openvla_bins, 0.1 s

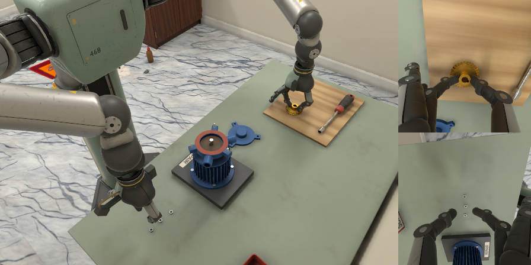R -135 197 728, 5 69 72, -75 -45 49, 29, tips 0 -24 145, 23 103 129, 0 23 146, -23 103 129. L 346 -99 1068, 6 68 73, 75 45 -49, 18, tips 0 19 144, 23 -89 140, 0 -17 146, -23 -82 143. Base. Camera 761, -5 -68 -73

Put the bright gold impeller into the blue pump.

128 128 128 128 128 128 59 128 128 128 128 128 128 128 128 128 128 128 128 128 126 126 128 128 128 6 128 128 128 128 128 128 128 128 128 128 129 128 128 128 128
